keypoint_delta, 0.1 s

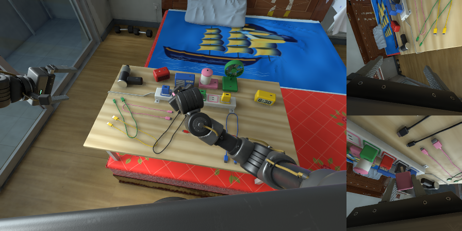R 24 569 480, -14 70 70, -77 37 -52, 37. L -374 439 420, 37 62 69, -52 76 -40, 110. Base. Head -5 57. Camera 1448, 0 84 55, 100 0 0

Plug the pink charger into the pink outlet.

R545504502518499497521480529 L500500500 B500500500
